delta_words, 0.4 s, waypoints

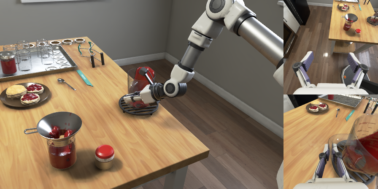R -8 586 942, -76 51 40, 44 -6 90, 8. L -136 340 183, -43 64 64, 83 0 55, 96. Camera 1596, 4 51 86, 100 -8 0

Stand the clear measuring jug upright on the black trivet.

R down 2 away 1 tipaway 0 open 17 L away 1
